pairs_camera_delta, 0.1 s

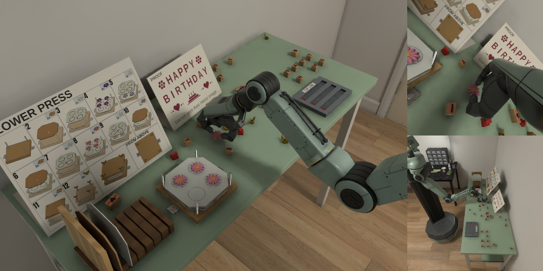R 43 -2 1169, 2 68 73, -83 -39 39, 17, tips 22 31 129, 23 81 131, 8 52 82, -13 49 72. Base. Camera 823, -1 -72 -69

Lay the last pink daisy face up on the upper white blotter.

position x=+0 y=-9 z=-8 rotation rx=-0.1 ry=+0.0 rz=+0.0 grip=-4 thumb thumb_x=+0 thumb_y=+2 thumb_z=-1 index index_x=+0 index_y=-3 index_z=-1 middle middle_x=+0 middle_y=+0 middle_z=+0 ring ring_x=+0 ring_y=+0 ring_z=+0 | base forward=+0 left=+0 turn_left=+0.0
